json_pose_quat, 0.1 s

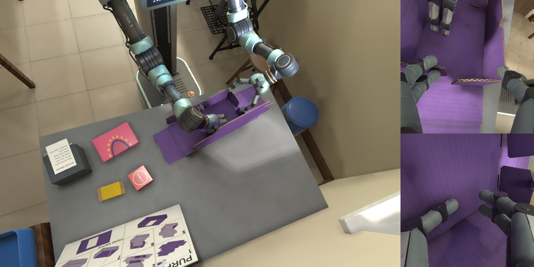R 605 -5 29, 6 64 -76, 1 76 64, 29, tips 0 -22 143, 12 24 146, -12 24 146. L 543 106 82, -4 -73 -69, -97 -13 20, 83, tips 0 52 145, 12 -50 147, -12 -47 146. Base. Camera 832 -322 895, -25 24 -94, 45 89 11
{"right": {"position": [0.605, -0.005, 0.029], "rotation": [0.025, 0.017, 0.939, 0.343], "gripper": 0.029, "thumb": [0.000, -0.022, 0.143], "index": [0.012, 0.024, 0.146], "middle": [-0.012, 0.024, 0.146]}, "left": {"position": [0.543, 0.106, 0.082], "rotation": [0.322, 0.716, -0.574, 0.231], "gripper": 0.083, "thumb": [0.000, 0.052, 0.145], "index": [0.012, -0.050, 0.147], "middle": [-0.012, -0.047, 0.146]}, "base": [0.000, 0.000, 0.000]}

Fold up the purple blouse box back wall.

{"right": {"position": [0.599, -0.008, 0.028], "rotation": [0.008, 0.023, 0.939, 0.343], "gripper": 0.066, "thumb": [0.000, -0.058, 0.147]}, "left": {"position": [0.546, 0.109, 0.072], "rotation": [0.327, 0.725, -0.565, 0.221], "gripper": 0.099, "index": [0.012, -0.072, 0.142], "middle": [-0.012, -0.058, 0.146]}}
